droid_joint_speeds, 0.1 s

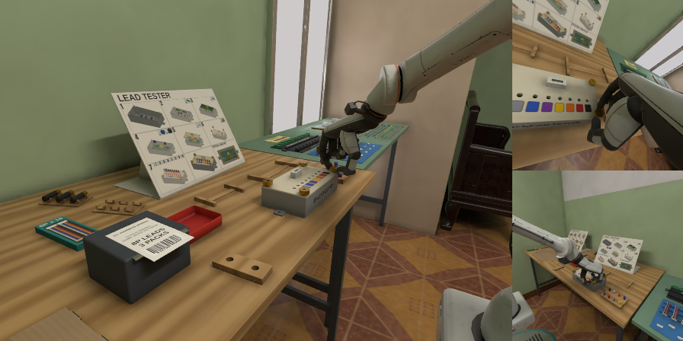R joints 40 -8 126 7 27 -25, 479 -301 55, 5 -2 -100, 84 -54 5, 13, tips 24 42 154, 25 91 156, 9 62 96, -14 59 84, -31 58 76. Torso joints 320. Base. Camera 255 513 317, 49 -82 -31, -85 -52 2

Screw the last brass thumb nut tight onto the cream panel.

[0.00, 0.00, 0.00, 0.00, 0.00, 0.00, 0.91, 0.000, 0.000, 0.000, 0.000, 0.000, 0.000, 0.000, 0.004, 0.028, 0.000, 0.005, 0.025, -0.005, -0.011, 0.016, 0.000, 0.000, 0.000, 0.00]
